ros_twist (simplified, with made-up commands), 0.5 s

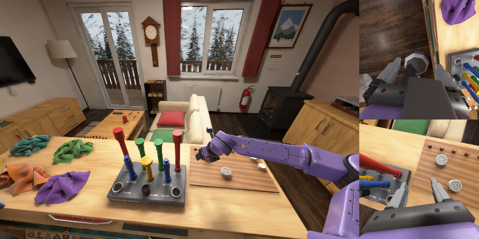R 509 -251 221, 49 5 -87, 9 -100 -1, 59. L 381 464 331, 0 0 -100, 72 -69 0, 94. Base. Camera 136 -23 711, 81 -22 -54, -26 -97 0

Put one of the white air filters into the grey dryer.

right_twist: {linear: {x: 0.022, y: -0.225, z: -0.079}, angular: {x: 0.00, y: 0.03, z: -0.25}}
right_gripper: {position: 0.059}
left_twist: {linear: {x: 0.000, y: 0.000, z: 0.000}, angular: {x: 0.00, y: 0.00, z: 0.00}}
left_gripper: {position: 0.094}
cmd_vel: {linear: {x: 0.000, y: 0.000}, angular: {z: 0.000}}
